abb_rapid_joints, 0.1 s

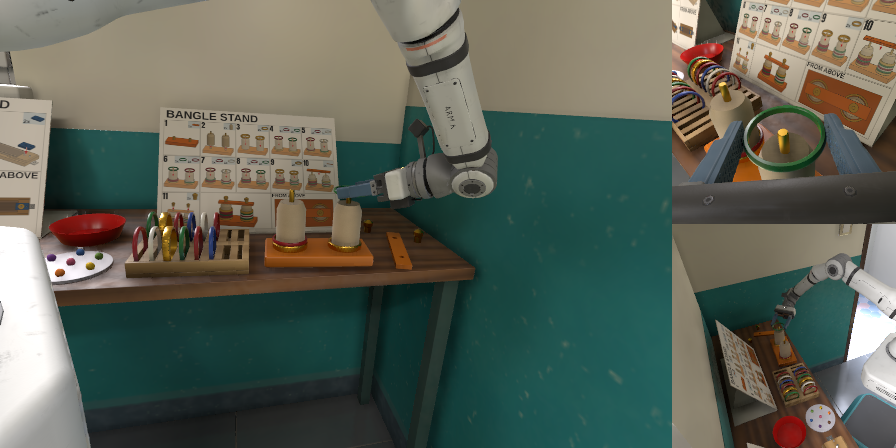R joints 0 64 73 64 90 40, 649 198 147, -31 90 -30, 95 32 0, 67. Torso joints 489. Base. Camera 164 -290 302, 64 70 -32, 75 -66 7
MoveAbsJ [0.3,64.3,72.5,64.2,89.5,40.3], vmax, fine, tool0;
g_MoveTo 67.1;
Set_torso [489.2];
Set_base [0.0,0.0,0.0];

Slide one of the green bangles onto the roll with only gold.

MoveAbsJ [0.0,67.0,71.6,64.4,88.5,38.7], vmax, fine, tool0;
g_MoveTo 63.1;
Set_base [-0.3,0.0,0.0];
